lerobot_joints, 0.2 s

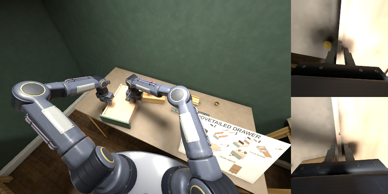R joints -23 84 38 48 -57 76 67, 522 176 901, 0 0 -100, 12 99 0, 26. L joints 50 46 43 92 -60 61 -169, 478 378 902, 0 0 -100, -11 -99 0, 26. Torso joints 574. Base. Camera 49 16 1582, 62 11 -78, 17 -99 0
{"right_j1.pos": -23.5, "right_j2.pos": 84.1, "right_j3.pos": 37.5, "right_j4.pos": 48.2, "right_j5.pos": -56.8, "right_j6.pos": 75.6, "right_j7.pos": 67.1, "right_grip.pos": 23, "left_j1.pos": 50.2, "left_j2.pos": 46.3, "left_j3.pos": 43.5, "left_j4.pos": 92.2, "left_j5.pos": -59.7, "left_j6.pos": 60.6, "left_j7.pos": -168.9, "left_grip.pos": 23, "t1.pos": 573.8, "forward.pos": 0.0, "left.pos": 0.0, "turn_left.pos": 0.0}

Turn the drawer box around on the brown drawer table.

{"right_j1.pos": -23.4, "right_j2.pos": 84.6, "right_j3.pos": 37.3, "right_j4.pos": 48.1, "right_j5.pos": -56.9, "right_j6.pos": 75.2, "right_j7.pos": 67.1, "right_grip.pos": 0, "left_j1.pos": 50.2, "left_j2.pos": 46.9, "left_j3.pos": 43.1, "left_j4.pos": 92.1, "left_j5.pos": -60.1, "left_j6.pos": 60.1, "left_j7.pos": -168.8, "left_grip.pos": 0, "t1.pos": 573.8, "forward.pos": 0.0, "left.pos": -0.2, "turn_left.pos": 0.0}
